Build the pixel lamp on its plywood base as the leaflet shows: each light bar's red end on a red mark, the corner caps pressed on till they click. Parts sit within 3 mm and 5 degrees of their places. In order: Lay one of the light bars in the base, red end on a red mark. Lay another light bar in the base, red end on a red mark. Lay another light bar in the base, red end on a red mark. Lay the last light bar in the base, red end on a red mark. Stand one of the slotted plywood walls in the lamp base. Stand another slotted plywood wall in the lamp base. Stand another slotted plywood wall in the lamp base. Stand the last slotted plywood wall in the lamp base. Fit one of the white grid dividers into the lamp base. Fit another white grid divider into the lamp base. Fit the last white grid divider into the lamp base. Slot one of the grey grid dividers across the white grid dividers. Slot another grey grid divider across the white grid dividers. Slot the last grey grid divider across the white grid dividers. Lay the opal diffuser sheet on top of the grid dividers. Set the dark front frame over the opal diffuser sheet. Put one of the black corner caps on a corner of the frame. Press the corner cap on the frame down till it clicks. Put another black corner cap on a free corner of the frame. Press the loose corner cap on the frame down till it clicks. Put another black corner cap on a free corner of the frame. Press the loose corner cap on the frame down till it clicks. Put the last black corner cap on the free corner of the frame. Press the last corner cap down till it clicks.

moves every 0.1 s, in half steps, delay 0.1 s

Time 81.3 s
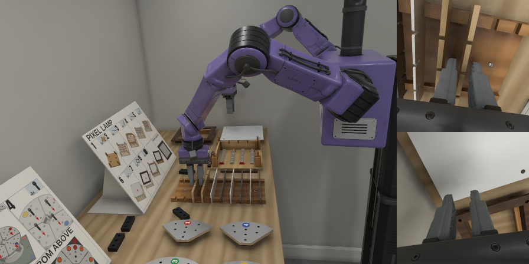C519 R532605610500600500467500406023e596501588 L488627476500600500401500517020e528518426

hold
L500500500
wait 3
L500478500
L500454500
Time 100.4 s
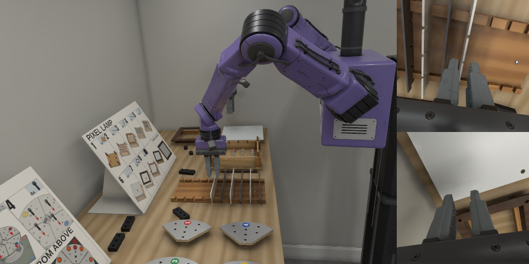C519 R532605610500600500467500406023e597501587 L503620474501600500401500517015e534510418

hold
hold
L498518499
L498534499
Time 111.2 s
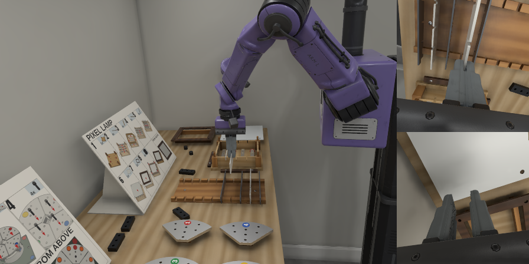C519 R532605610500600500467500406023e596501587 L520605481500600500401500517002e545498419

L528498643
L529500642e488516614
L529500642e492524612
L528502643e496530610
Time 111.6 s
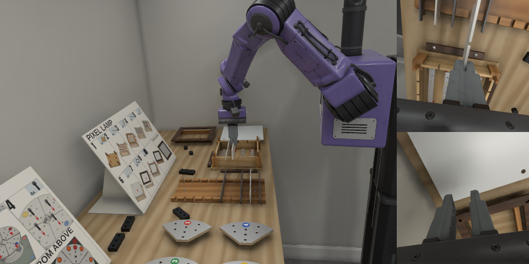C519 R532605610500600500467500406023e596501587 L524604504500600499401500517002e543498438

L528504641e502534609
L525522628
L521540607
L515556571
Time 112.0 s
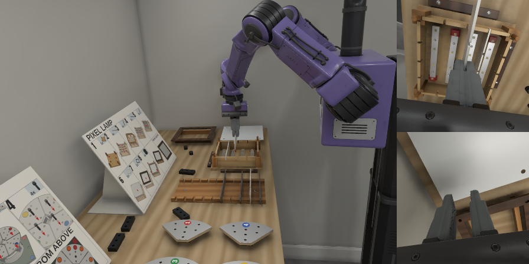C519 R532605610500600500467500406023e597501587 L529606526500600499401500517002e543503456

L507556539
L502542514
hold
hold
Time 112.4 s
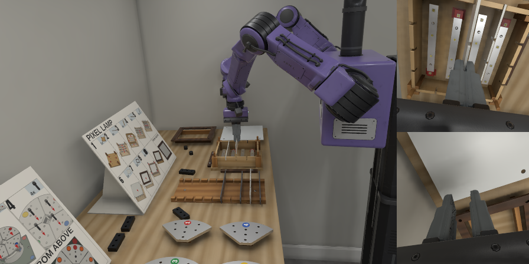C519 R532605610500600500467500406023e597501587 L530614534500600500401500517002e543510466

hold
hold
L498502499
L498506499
L498512499
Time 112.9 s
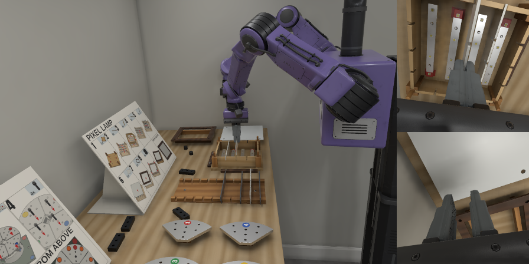C519 R532605610500600500467500406023e597501587 L530614534500600500401500517002e543510467

L498516499
L500522500
L500526500
L500528500
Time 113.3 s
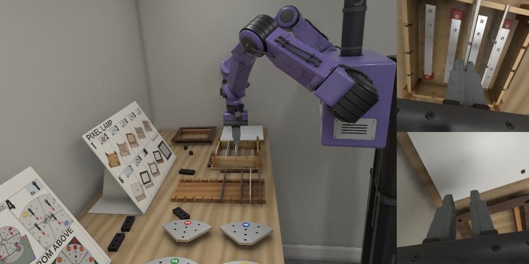C519 R532605610500600500467500406023e597501587 L530617533500600500401500517002e542511467

L500526500
L500520500
L500514500
L500510500
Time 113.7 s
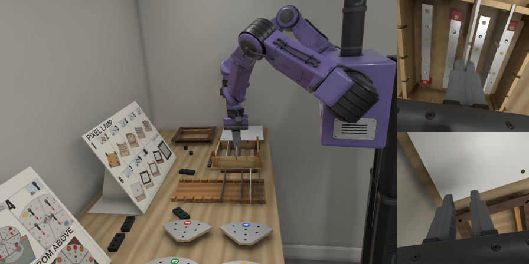C519 R532605610500600500467500406023e597501587 L530621534500600500401500517002e542513469

L501510498
L501514498
L500516500
L500516500
